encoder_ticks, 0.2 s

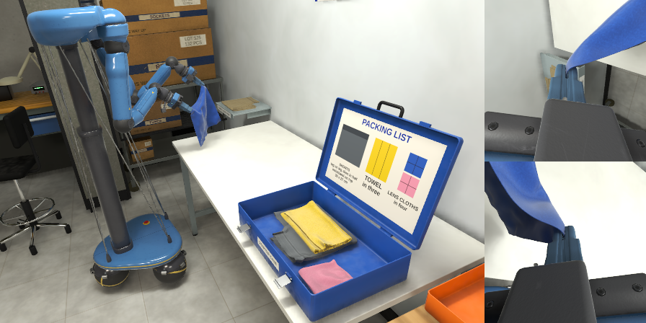R joints -38 -18 132 -42 -84 5, 424 -137 297, 72 -28 -63, 19 -80 57, 2. L joints -29 15 118 -12 -87 -90, 578 -4 398, 72 -15 -68, -61 34 -72, 2. Torso joints 836. Base. Camera -254 -1943 850, 44 79 -43, 86 -51 -7
1618,1848,3545,1570,1093,2102,2,1720,2217,3395,1907,1054,1029,2,836,0,0,2048

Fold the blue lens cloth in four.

1601,1829,3592,1587,1049,2045,0,1734,2183,3416,1939,1060,959,3,836,0,0,2048
